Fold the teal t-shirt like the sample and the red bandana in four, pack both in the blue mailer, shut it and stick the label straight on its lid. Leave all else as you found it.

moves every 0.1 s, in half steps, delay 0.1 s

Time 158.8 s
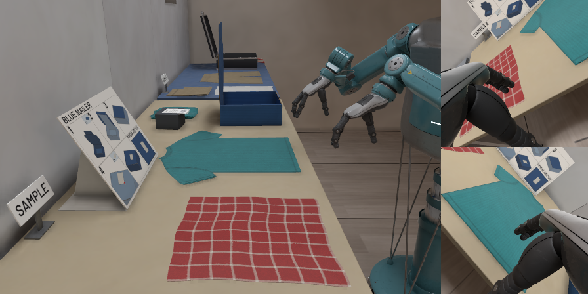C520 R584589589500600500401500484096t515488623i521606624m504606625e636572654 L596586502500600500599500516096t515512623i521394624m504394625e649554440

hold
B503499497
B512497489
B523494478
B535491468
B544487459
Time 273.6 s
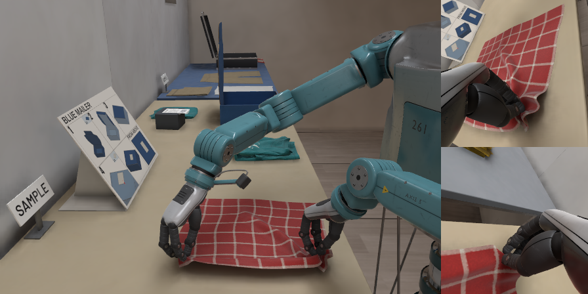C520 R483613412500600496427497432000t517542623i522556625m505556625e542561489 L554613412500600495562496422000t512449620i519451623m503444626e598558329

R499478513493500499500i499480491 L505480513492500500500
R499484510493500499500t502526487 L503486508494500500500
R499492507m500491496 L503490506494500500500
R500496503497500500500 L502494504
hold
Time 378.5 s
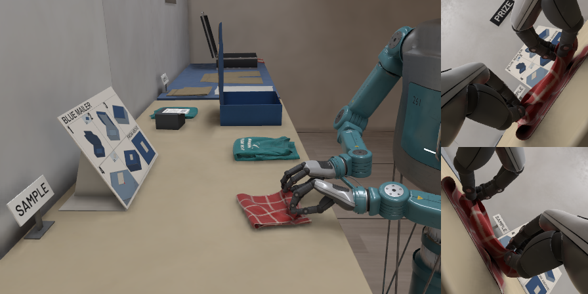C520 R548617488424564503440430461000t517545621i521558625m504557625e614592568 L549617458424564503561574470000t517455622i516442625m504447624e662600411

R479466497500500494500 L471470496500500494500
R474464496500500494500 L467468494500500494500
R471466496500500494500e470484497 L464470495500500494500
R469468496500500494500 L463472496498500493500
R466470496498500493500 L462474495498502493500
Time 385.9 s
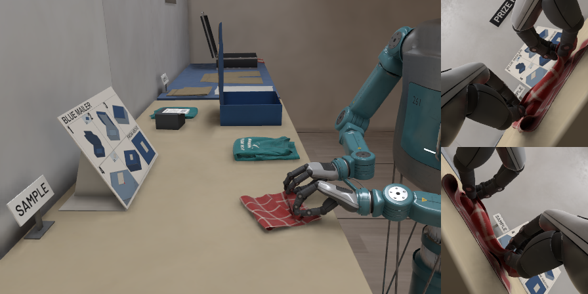C520 R551618488423564503440430462000t517545621i521558625m504557624e615593567 L552618458423564502561574470000t517455622i516442625m504447624e668601418

L501500499
hold
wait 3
L499500501
R499500499t501516493i499483494m500492497 L497500500
R496498499t501512495i499486495m500494497 L497498500t501486494i504517494m501504498
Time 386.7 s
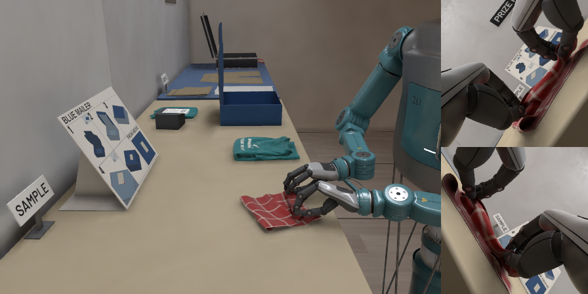C520 R551618488423564503439430462000t517545621i521558625m504557624e615593567 L552618458423564502561573470000t517455622i516442625m504447624e668601418

Rt500511496i499487495m500494498 L497498500t499499500i504508498m500498501
R497496500t500506498i499491496m500497498 L497496503t498509503i503500500m500495502
R499496499t499496501i500498499m500501500 L497496503t495510503i501498500m500494502
R497496497t498489503i500503500m500505501 Lt496513502i501494500m500493501
Rt498488503 L499498501t497509501i501497500m500498500
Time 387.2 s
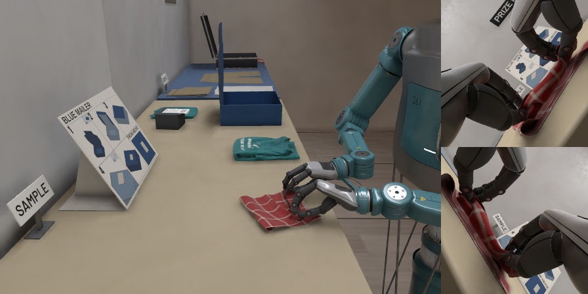C520 R550618487423564503439430462000t517542622i521557625m504557624e615592567 L551617458423564502561573470006t515463624i521442625m504442626e667601417

R500498497t499487503i500507501m500507501 L501496501t499511500i500495500m500495500
R503496497t500495501i500503501m500503500 L501496501t500508500i500499500m500499500
R504496498t500494500i500505500m500505500 L503498500t501511500i500495500m500494500
R507496498t500499500i500501500m500501500 L504498501t501507500i500498500m500497500
R510498498t500496500i500504500m500504500 L510498501t501505500i500495500m500495500
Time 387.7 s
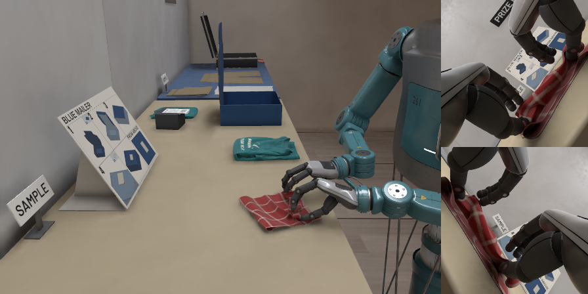C520 R550617487423564503439430462020t515529625i521564625m504565625e615593567 L551617459424564502561573470024t514476624i521436625m504436626e667601417

R513498498500498500500t500499500i500502500m500501500 L513498501t501499500
R523500499t500497500i500503500m500503500e503500503 L523498499t501497500i500497500
R531500499t500499500m500501500 L531498499i500498500m500498500e530496500
R534498498t500498500i500502500m500502500 L534498498e534494501
R534498498 L534498498i500499500e536494503
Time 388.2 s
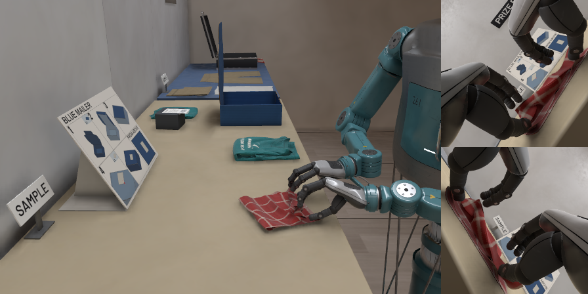C520 R556616486424564502440430462026t515526625i521567625m504567626e616593567 L557616459424564502561573470028t515475624i521432625m504432626e672600416

R533494500t500498500m500502500 L533494500e533492500
R531488499i500502500 L530488500t500501500i500499500m500499500e528492496
R523482499 L521482500e518492489
R514480499t500498500i500502500m500501500 L514480499t500502500i500498500m500498500e505496483
R507478501 L507478498e496496478
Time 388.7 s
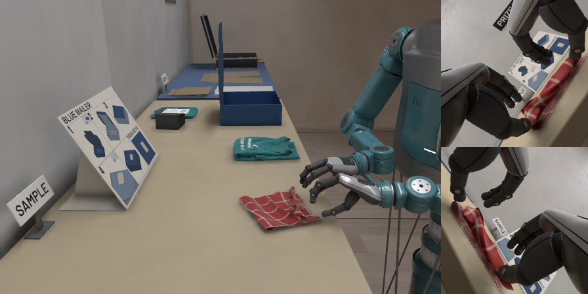C520 R563613486423564503440430462030t515525625i521570625m504569626e620594568 L564613458423564502561573470030t515476624i521431625m504430626e679598415

R504474501i500501500m500502500 L504474498e492498476
R503472500 L503470500t500501500e490498478
R501474499t500499500 L501474501i500499500e489498479
R500478500 L501480501e491498483
R500484500 L500484500e494498489
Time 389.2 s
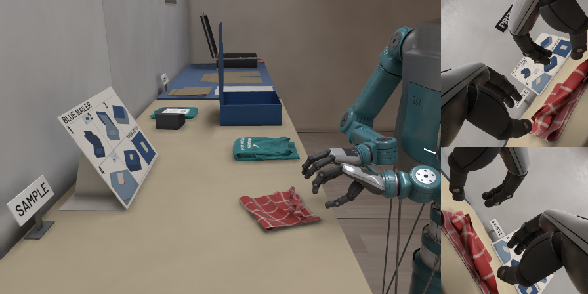C520 R564607486423564503440430462033t515523625i521571626m504571626e619594568 L565606458423564502561573470033t515477624i521429625m504429626e677597409

R500492500 Le495500493
hold
L500500500
hold
Rm500499500 Lt500501500m500499500
R496498502503498497500 L497498497499502499500
R492494503504494496500t501501500i500499500 L494496497494506497500t500502500i500498500m500498500
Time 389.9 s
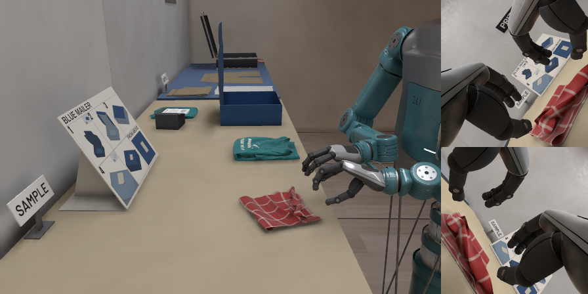C520 R564605486423564503440430462034t514523625i521571626m504571626e619594568 L565605458423564502561573470034t515477624i521428625m504429626e676597408

R486492503504488493500 L488494495491510495500
R483492504507484490500m500499500 L487494494488512492500t500503500i500498500m500498500
R478490504509480487500t500505499i500497499m500498499 L484492494487514491500i500498500m500498500
R475490504511478485500t500503500i500497500m500497500 L481492494485518489500m500498500
R473490506509478484500t500504499m500498499 L481492494484518488500t500503500i500498500m500497500
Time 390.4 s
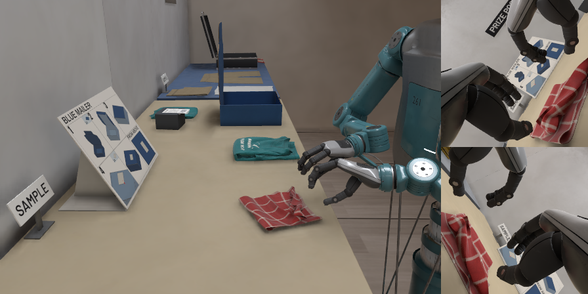C520 R561603487429570498440437451031t515524624i521569625m504570625e614590573 L563603457427568503561567459039t515480624i521426625m504426626e665595396

R475492504509476484500t500501500m500498500 L483494495483518490500i500498500
R473492503509476484500t500502500i500499500 L483494498483518490500t500503500i500497500m500497500
R473494503509478484500t500506499i500496499m500498500 L480494498484520488500
R473494503509478484500t500499500i500499500m501500500 L480496498484520488500t501503500i500497500m500497499
R473496503509476484500t500505499i500495499m500498500e457446523 L483498498484518488500
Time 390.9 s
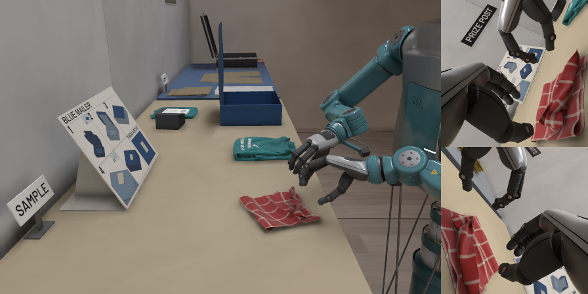C520 R554602487440580491444451434023t515529624i521566625m504567625e604579581 L558602456435576504559553439046t515483624i521423625m504422626e647585382

R472496501508476485500t500499501i500499501e461446522 L483498501483518490500t500504500i500497500m500497500
R472498501504478487500t500502500i500499500m500499500e468450517 L483498501484522491500t500502500
R472500499499478486500t501509498i499494498m500497499 L482500502485524492500t500504500i500497500m500497500
R469502496498478487500t500502500i500498500m500496500 L483500504485524492500t500502500
R467504492498478487500t500503500i500497500m500499500 L483502506485524492500t500504500i500496500m500497500
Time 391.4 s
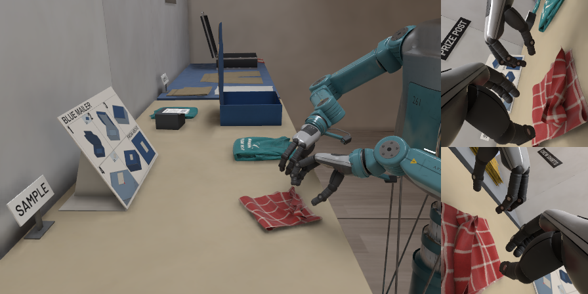C520 R547601487454587484454461420017t516532624i521562625m504565625e595566586 L554602456442582503549538422053t515487624i521419625m504419625e632574375

R468504487498478487500t499496502i500502502m500500501 L483504509485524492500t500502500i500498500
R467504483498478487500t500499500i500499500m500500501 L485504511487524494500t500504500i500496500m500497500
R467506480498478487500t500506498i500496498m500497499 L485506513486524495500t500502500i500498500
R468508479498478487500t500502500i500498500m500496500 L485508513484524494500t500504500i500496500m500496500
R469508477498480487500t500504499i500497499m500499499 L485506513485524492500t500502500i500498500m500498500
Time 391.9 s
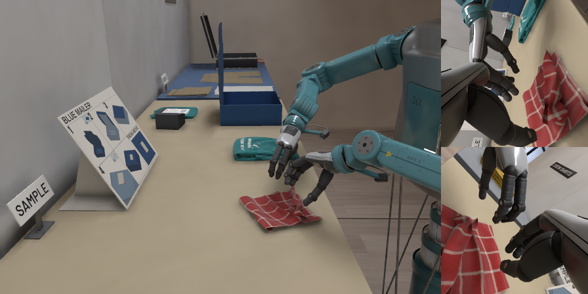C520 R539603483468591475467464413012t516534624i521560625m504562625e586554584 L550603459448585504533524409062t515492624i521415625m504415625e620564374

R478508480497482489500t500497501i500502501m500499500 L486506512490520493500t500503500i500497500m500497500
R484506482497486492500t500501500i500499500m500499500 L489504509493514496500m500498500
R493508478497488492500t501509497i500494498m500496499 L492504509493512496500t500502500
R484506485498492493500t500501501i500498501m500497501e463386404 L492506506493512496500t500502500i500498500m500498500
R469506493500490494500t500501500i500499500m500499500 L488508508490516496500t500502500m500498500
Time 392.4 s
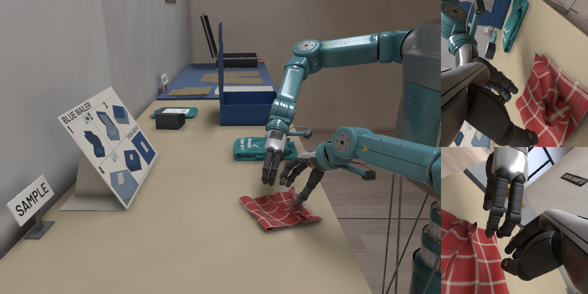C520 R535605477480593468478464409006t516538623i521557625m504559625e574532570 L547605462452588503518513402068t515495624i522411625m504411625e611557377

R470510486500484492500t499494502i500503501m500500501e485456397 L485510513487522496500t500502500i500498500
R475516474499480489500t500499501i500499500m500499500e493502418 L480514517487524494500t500502500i500498500m500498500
R479526467499482489500t500505499i500495499m500497499e497540438 L477518517487522494500t500502500m500498500
R483536463498484490500t500503500i500497500m500496500e500562443 L475524515488520495500t500502500
R485542462495486493500t500504500i500496500m500495500e506578446 L478534515490520496500e471498541
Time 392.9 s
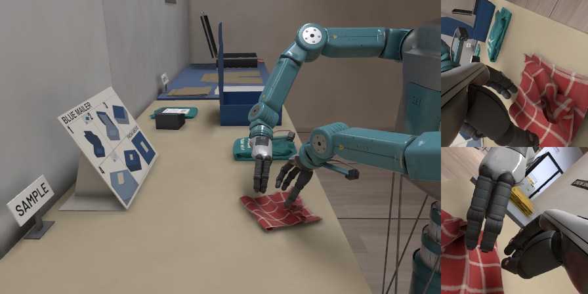C520 R528608471492593465488464407003t515538624i521555625m504557625e570524547 L542608465457590502500502400073t515497624i522409626m504409625e602552384

R490544472496490496500e509574460 L485536511493514496500
R495538485497496497500t500503500i500497500m500496500e512560478 L495534506496508499500
R500532494t500506498i500496498m500498499e508544491 L504534501499504499500
R499522499t501516493i499489495m501495497e506528497 L506526500
R500512500t503526488i498482492m501492496e503514500 L503516500
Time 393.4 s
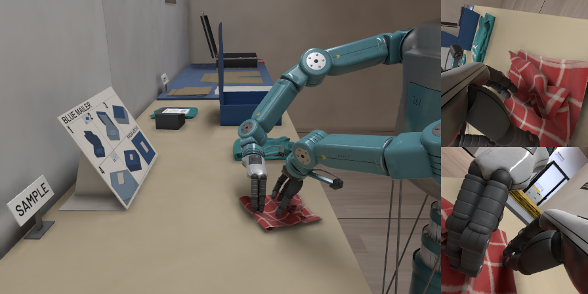C520 R526618465499593462493462408000t515541624i521552625m504551625e572541537 L539617468459591502488497401075t515498624i522409625m504408625e598554391

R500504500t504527487i498481492m501491496e500506500
Ri498481491m500492496
hold
hold
R499502499
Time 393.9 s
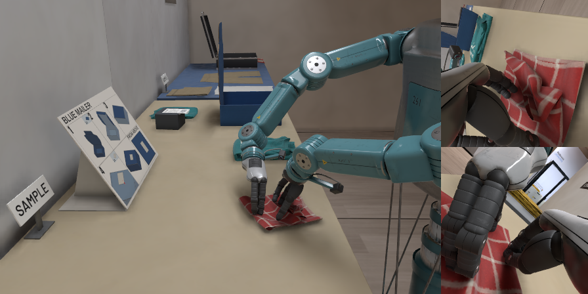C520 R526620465498593462493462408000t514545623i520551625m504549624e572543537 L540619468460591502488497401075t515498624i522409625m504408625e599555391

hold
hold
R500502500
R501504499
R501504499
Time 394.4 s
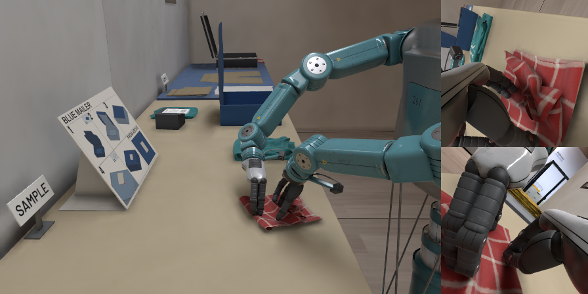C520 R526620465498593462493462408000t513546623i520551625m504548624e573543537 L540619468459591502488497401075t515498624i522409625m504408625e599555391

hold
R500502500
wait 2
L504500501
R499502499 L507500504
R500504497 L512500505
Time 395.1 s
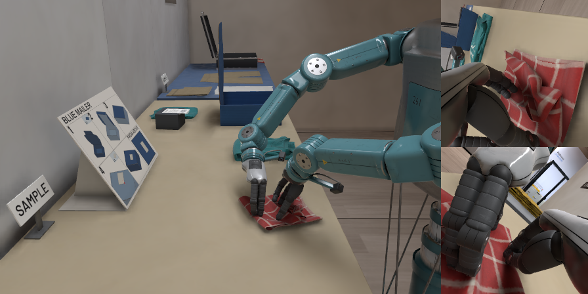C520 R526621465498593462493462408000t513546623i520551625m503549624e573544537 L540619468459591502488497401075t515498624i522409625m504408625e599555391

R501504499 L515502508
L520502510
L522500512
R500504500 L523500510
L522500509
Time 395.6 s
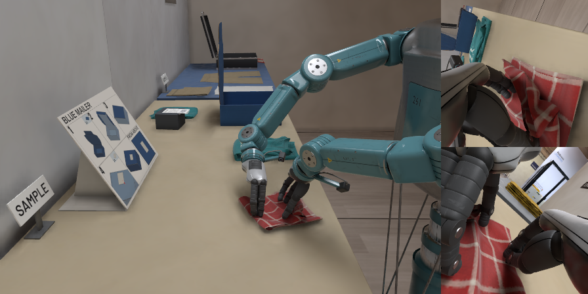C520 R526621465498593462493462408000t513546622i520551625m503549624e573544536 L544619470459591502489497401075t515498624i522409625m504408625e599555390

L522500509
L523502507
L523502507
L523500507
L524500509
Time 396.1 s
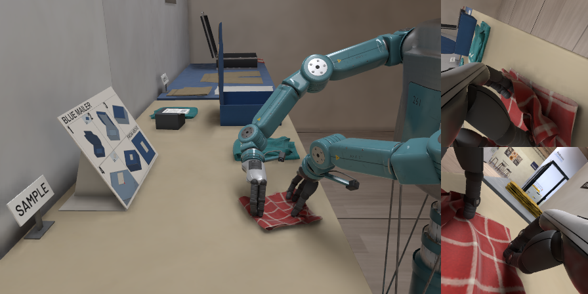C520 R526621465498593462493462408000t513546622i520551625m503549624e573544536 L550619472459591502489497401075t515499624i522409625m504408625e601556389

L523502507
L523502507
L523500507
L523500507i500499500
L524500506
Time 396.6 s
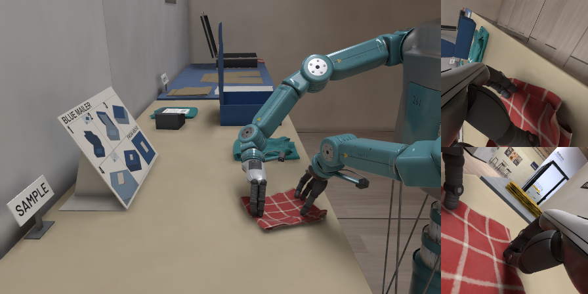C520 R526621465498593462493462408000t513546622i520551625m503549624e573544536 L557619474459591502488497401075t515499624i521409625m504408625e602557388

L524500506
L523500505
L524500506
L524500506e503502497
L524500506
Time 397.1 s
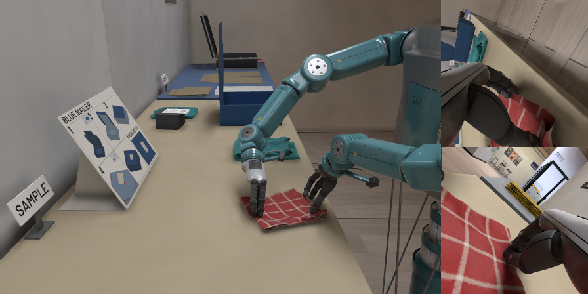C520 R526621465498593462493462408000t513546622i520551625m503549624e573544536 L563619476459591502489497401076t515499624i521408626m504408625e604559387

L523500505
L521502503
L519500503
L514500502
L510500501
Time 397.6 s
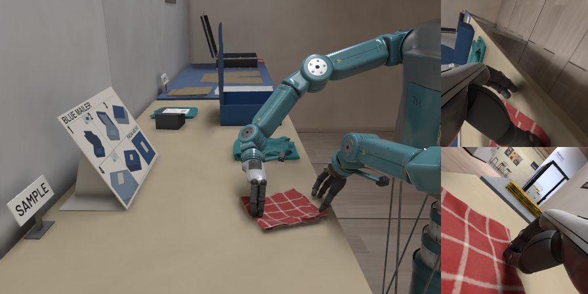C520 R526621465498593462493462408000t513546622i520551625m503549624e573544536 L569619477459591502488497401076t515499624i521408626m504408625e606560386

L506502500
hold
R501504499 L500500500
hold
hold
L509500502
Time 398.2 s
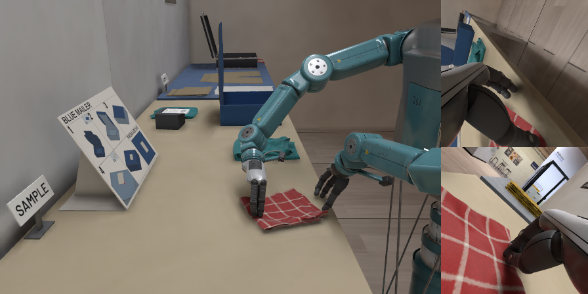C520 R526621465498593462493462408000t513546622i520551625m503549624e573544536 L571620477459591502489497401076t515499624i521408626m504408625e606561386

L519498506
L526498507
R500502500503500500500t505523488e500502506 L526494507500498500500t500501500i500499500m500499500
R500488503506502497500t504516493i499487494m501497498e495484514 L517486502501494499500
R500474506508506497500t503503499i500496498m501501500e490464523 L504474498503492497500t500502500i500498500m500498500
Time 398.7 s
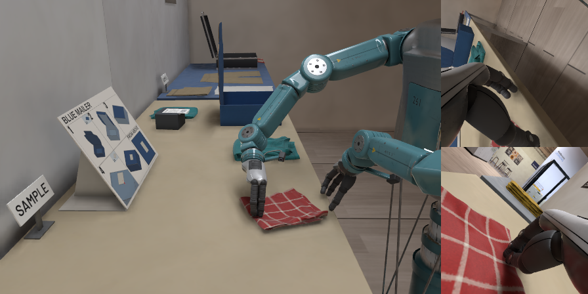C520 R526621465498593463493463407000t513546622i520551625m503549624e573544537 L576618479460591501489497401076t515499624i521407626m504408625e607563385

R499460507510510495500t502489501i501508500m500510501e489448527 L497466494504490496500
R501456511510510495500t502494502i501502500m500505501e489446527 L495464493504488496500t500502500i500498500m500498500
R502464513508512497500t501490501i501507500m500509501e492454530 L492472490505482494500
R502474515507516498500t500495501i500503500m500503501e494462533 L488478486507478493500t500502500i500498500m500498500
R502480518507518498500t500491500i500508500m500508500e497468536 L485482481510474492500
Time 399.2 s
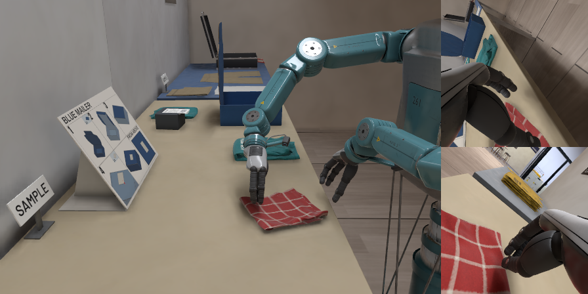C520 R526612468498596471483471406005t515537624i521557625m504557625e570533544 L575611476464593500502501400081t515502624i522405626m504405625e608561383

R504480522507518498500t500498500i500502500m500502500 L480482474508472494500t500502500i500498500m500498500
R504482525506518497500t500494500i500506500m500506500 L474482469508472494500
R506484527504518498500t500498500i500502500m500502500 L472484469507474493500m500498500
R507486528506518500500t500492500i500507500m500507500 L469486466507474493500
R506486529507518498500t500498500i500502500m500502500 L467486465508472494500t500501500i499499500m500498500
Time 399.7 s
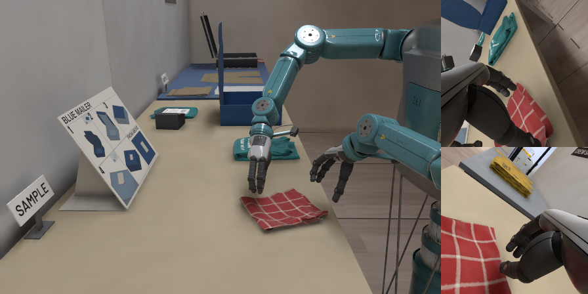C520 R527607474495597477467476409019t515530624i521564625m504564625e570524552 L569606469470595499526507404086t515504624i522403626m504403625e612561379

R506488529507518498500t500493500i500506500m500506500 L464488465508472494500
R507490528507518498500t500498500i500502500m500502500 L463490466508474494500t500502500i500498500m501498500
R507494528507518498500t500493500i500507500m500507500 L465492471508474494500
R507494525507518498500t500498500i500502500m500502500 L466494475508472494500t501502500i500498500m500498500
R505496521506518497500t500493500i500506500m500506500 L468498482507472493500
